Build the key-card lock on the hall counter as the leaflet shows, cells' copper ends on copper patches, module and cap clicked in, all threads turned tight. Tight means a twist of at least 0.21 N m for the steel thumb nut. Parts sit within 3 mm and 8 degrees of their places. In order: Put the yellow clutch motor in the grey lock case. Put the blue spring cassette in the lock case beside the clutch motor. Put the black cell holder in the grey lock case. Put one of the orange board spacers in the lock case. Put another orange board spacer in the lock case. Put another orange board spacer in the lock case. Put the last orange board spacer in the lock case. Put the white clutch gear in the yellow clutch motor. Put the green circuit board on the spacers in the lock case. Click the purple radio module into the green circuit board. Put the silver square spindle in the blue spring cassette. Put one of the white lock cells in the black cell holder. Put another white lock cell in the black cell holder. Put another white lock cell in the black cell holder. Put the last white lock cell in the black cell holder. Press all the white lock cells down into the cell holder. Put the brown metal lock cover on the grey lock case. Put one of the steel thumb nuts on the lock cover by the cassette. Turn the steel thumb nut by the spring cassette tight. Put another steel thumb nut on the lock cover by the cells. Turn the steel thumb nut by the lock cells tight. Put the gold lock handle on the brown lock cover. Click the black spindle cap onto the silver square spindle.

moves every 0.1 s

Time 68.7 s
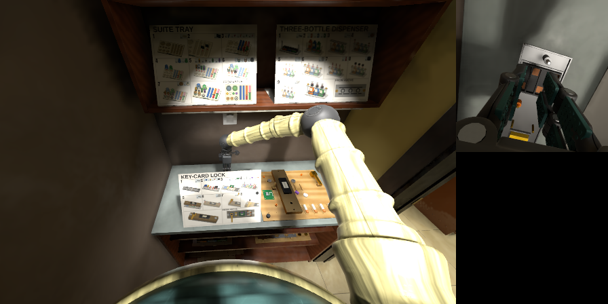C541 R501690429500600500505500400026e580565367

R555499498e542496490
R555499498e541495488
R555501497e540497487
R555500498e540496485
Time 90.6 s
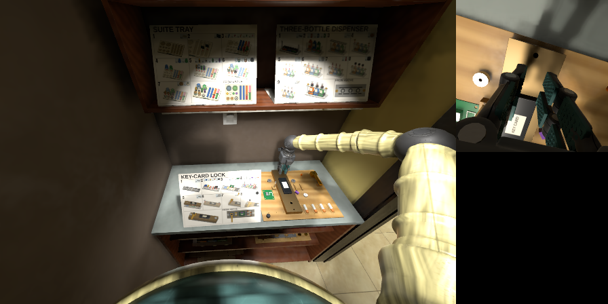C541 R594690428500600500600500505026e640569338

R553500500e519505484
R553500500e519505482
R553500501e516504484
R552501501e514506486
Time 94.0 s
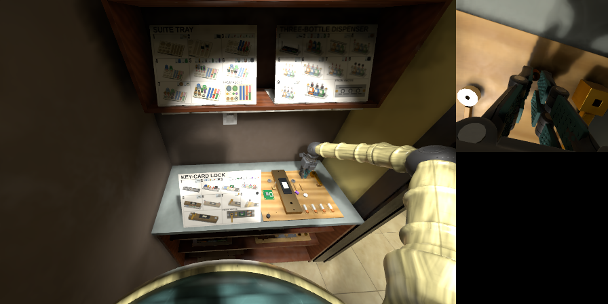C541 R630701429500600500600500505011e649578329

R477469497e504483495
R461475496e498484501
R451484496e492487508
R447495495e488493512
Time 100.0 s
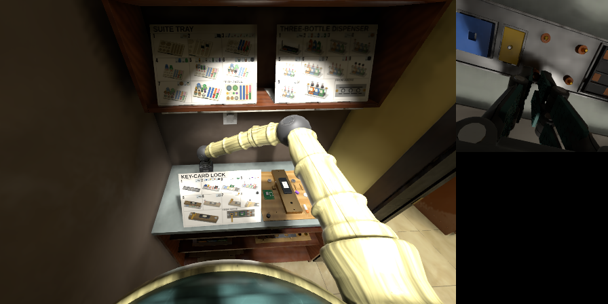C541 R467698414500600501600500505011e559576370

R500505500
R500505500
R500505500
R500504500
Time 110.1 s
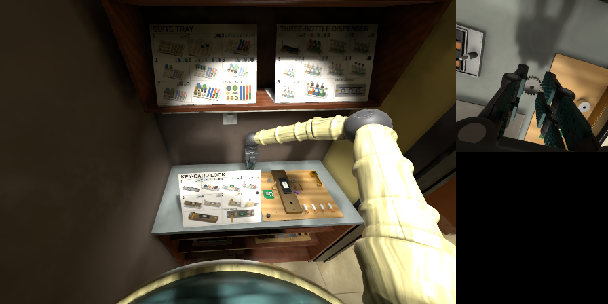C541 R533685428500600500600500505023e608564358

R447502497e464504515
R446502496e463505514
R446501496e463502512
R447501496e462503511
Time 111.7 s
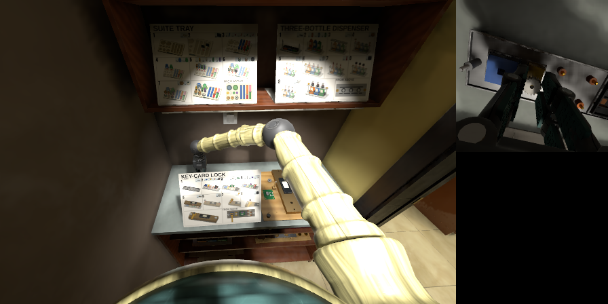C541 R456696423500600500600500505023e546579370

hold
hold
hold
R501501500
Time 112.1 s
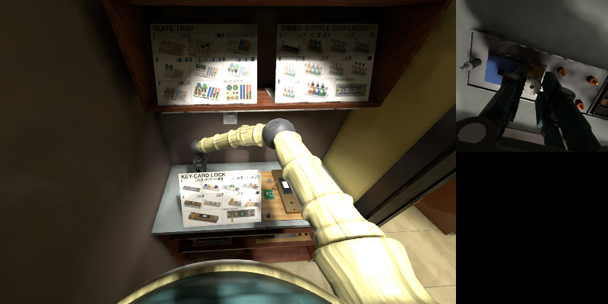C541 R456696423500600500600500505023e547579370

R501502500
R500504500
R500504500
R500504500
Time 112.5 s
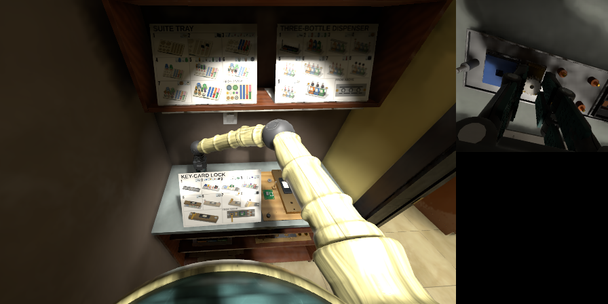C541 R456697423500600500600500505023e546580370

R500504500
R500504499
R500503500
R500503500e500504500
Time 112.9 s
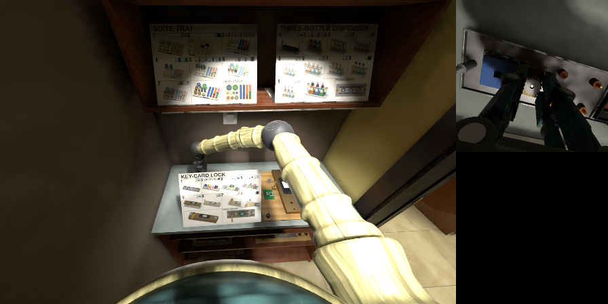C541 R456699423500600500600500505023e546581370

R500503500e500504500
Re500502500
R500501499
hold
hold
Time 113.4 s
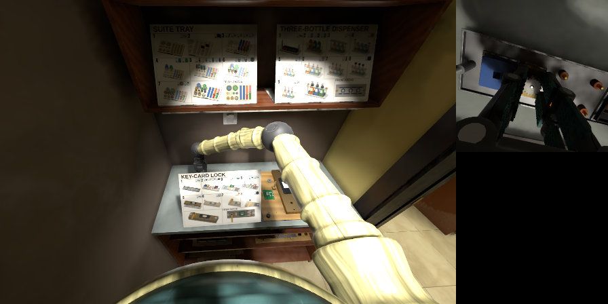C541 R456700423500600500600500505023e546582370

R500501499500500500510
R500501499500500500508
hold
hold
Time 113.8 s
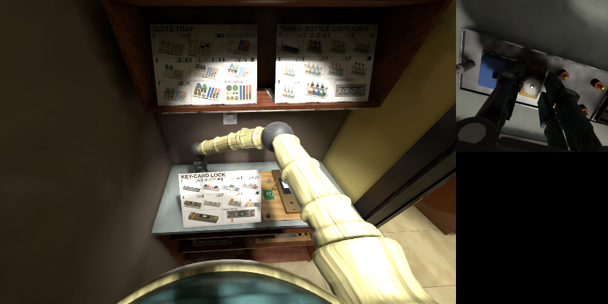C541 R456700423500600500600500505031e546582369

hold
hold
R501487500
R505475500500502500507e511483501
R519471501500507500500
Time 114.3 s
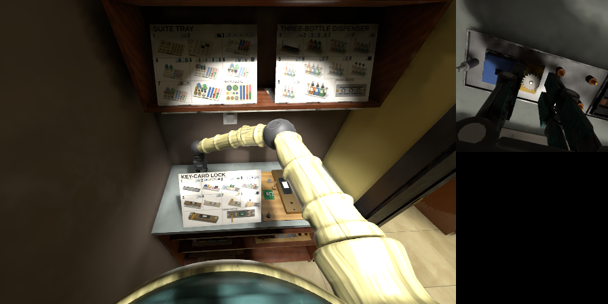C541 R457696423500600500600500504031e548578369

R535477501500512500500
R546487502500515500500e540481499
R551497501499517500500e542489498
R552501501499518500500e540492497
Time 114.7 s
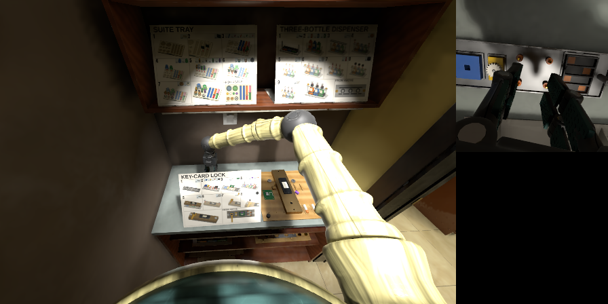C541 R476689423500600500598500482038e564570369

R551500501499518500500e539490495
R552500501500518500500e539491494
R551499502500517500500e537491493
R551501501499517500500e535492492
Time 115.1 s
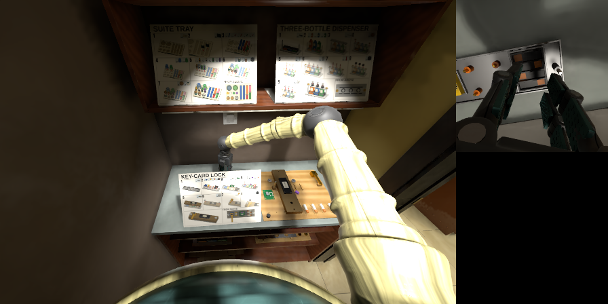C541 R498689424500600500590500457038e581566367

R552501502499518499500e535494491
R551500501500517499500e535495490
R552500501500517500500e536494488
R551500501500518500500e534493487
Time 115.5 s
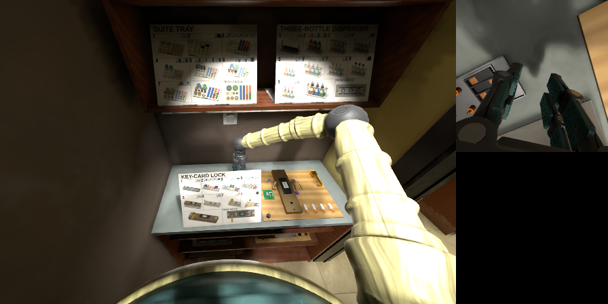C541 R521689425500600500575500434038e598563362

R551501501500518500500e532494487
R551500501500518500500e531496487
R548501498499517499500e530498486
R543501492499517499500
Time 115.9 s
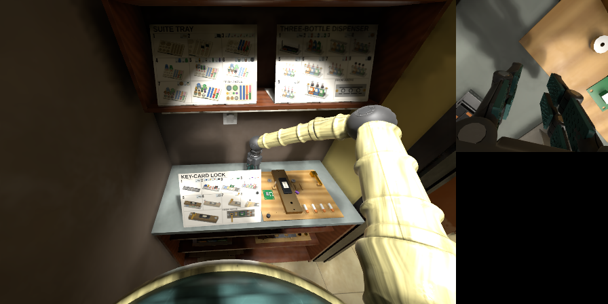C541 R541690425500600500557500418038e612561356

R537500486500518500500
R530500478500518500500
R523500469500517500500e524489484
R513500460500517499500e522488484
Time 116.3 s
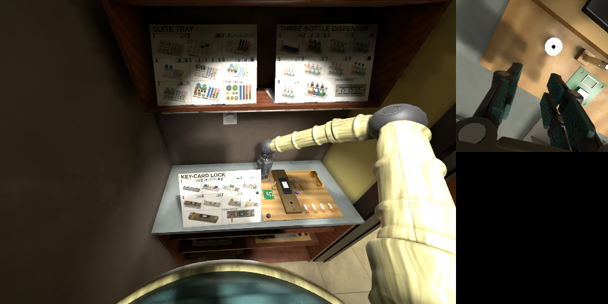C541 R557690416499600500531500405038e623556349

R506502453500517499500
R500504452500516500500
R497507456499513500500e509492492
R497513470499509500500e502502499
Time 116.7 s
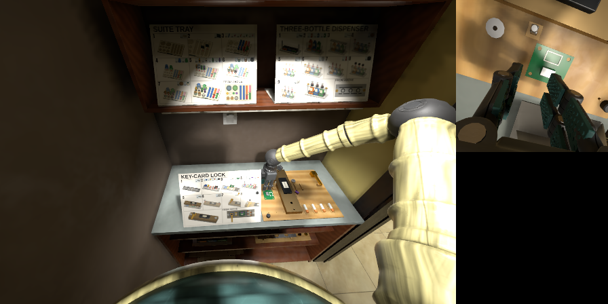C541 R558692396500600501507501400038e629551344

R498518485e497508504
R499513495499501500500e497509504
hold
hold
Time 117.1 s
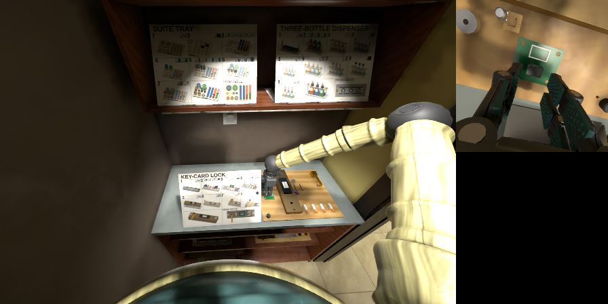C541 R558697392500600500503500400038e628554345

hold
hold
hold
R499507500
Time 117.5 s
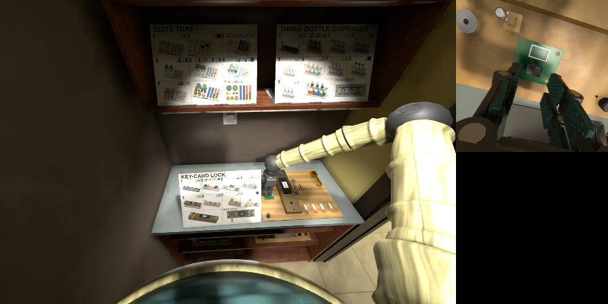C541 R558697392500600500503500400038e628554345

R499514500
R499516500
R500513500
R500507499
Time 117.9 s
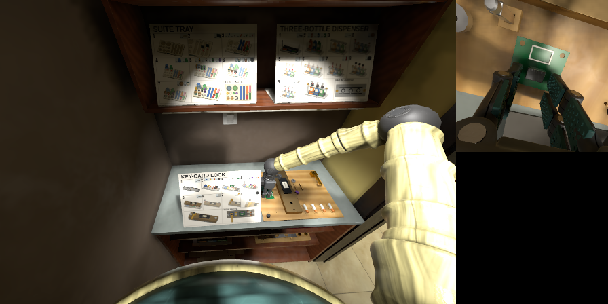C541 R558703392500600500503500400038e626557347

R500502499
hold
hold
R499499500500500500476
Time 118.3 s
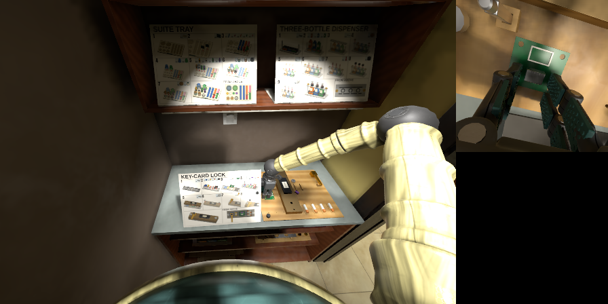C541 R558704392500600500503500400038e626557347

hold
hold
hold
hold
hold
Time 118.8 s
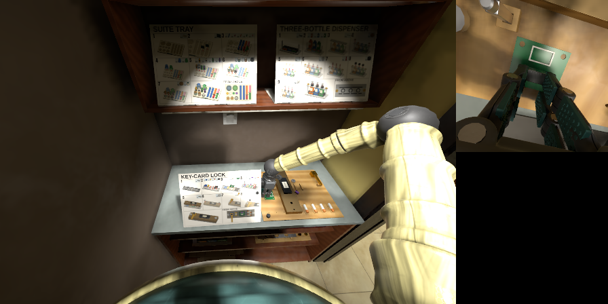C541 R558704392500600500503500400023e626557347

R500486500e504494496
R500471501e510485490
R500457505500498500500e511477487
R501453513500494500500e508476488
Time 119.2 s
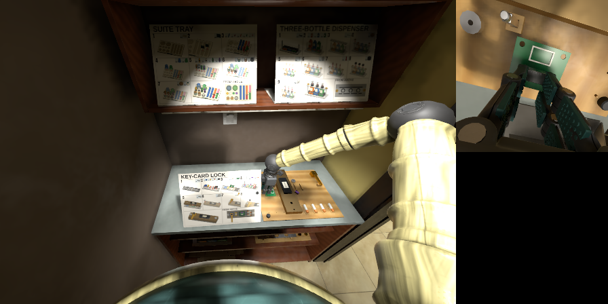C541 R558693393500600500505500400023e629551343

R502466533500486499500e500489497
R503484551499479499500e491507508
R498495559499474500500e483516516
R489498557500471500500e477518520
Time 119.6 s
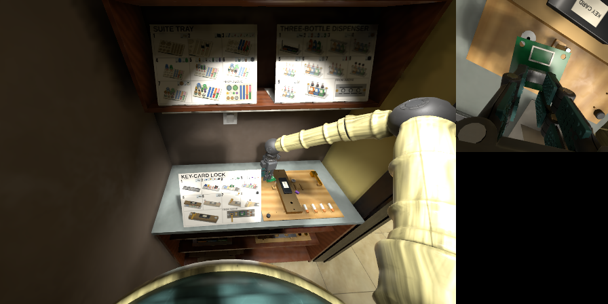C541 R559683412500600499533499406023e626551346

R471498542502470500500e470514522
R452497527502469500500e464511523
R442497511501472500500e463507521
R438499500501475500500e463505519
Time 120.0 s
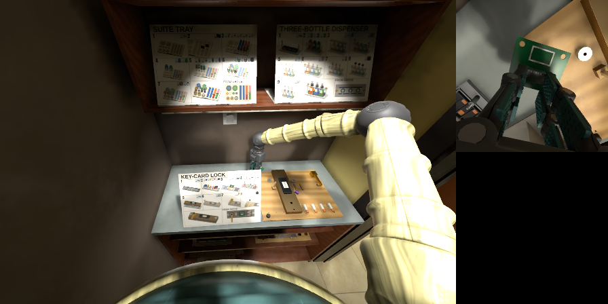C541 R541682425500600499570499429023e612557355

R438499495501477500500e463503517
R439499493501478500500e463505516
R439498492500479500500e461505515
R438499492500479500500e461505513
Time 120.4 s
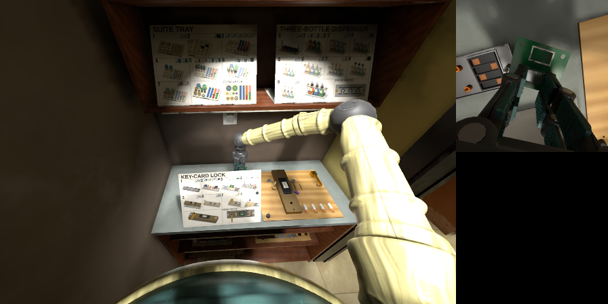C541 R514682422501600500590499457023e595559362

R438498494500479501500e460506512
R439499493500479501500e459507511
R440500493500479500500e456508510
R442503494501480500500e458511508
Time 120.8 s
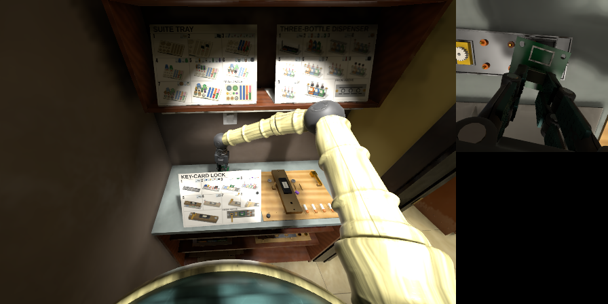C541 R488681419501600499599499488023e576562367

R454519495501484501500e464520507
R471536496500489501500e473528505
R487537498e481527504
R497529500e493519501
